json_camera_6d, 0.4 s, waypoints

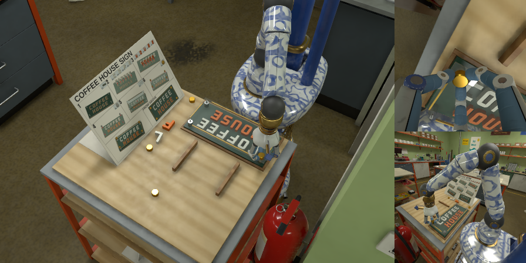R 227 82 1395, -1 61 79, -85 -41 32, 20, tips 0 -18 146, 17 8 146, -15 10 146. Base. Camera 1209, 1 -62 -79
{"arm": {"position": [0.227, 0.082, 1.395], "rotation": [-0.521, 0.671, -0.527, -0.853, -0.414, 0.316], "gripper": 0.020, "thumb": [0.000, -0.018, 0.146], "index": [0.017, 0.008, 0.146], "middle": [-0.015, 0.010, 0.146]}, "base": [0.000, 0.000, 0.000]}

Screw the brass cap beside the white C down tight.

{"arm": {"position": [0.227, 0.082, 1.396], "rotation": [-0.526, 0.669, -0.524, -0.850, -0.418, 0.319], "gripper": 0.037, "thumb": [0.000, -0.027, 0.146], "index": [0.023, 0.013, 0.146], "middle": [-0.025, 0.015, 0.146]}, "base": [0.000, 0.000, 0.000]}
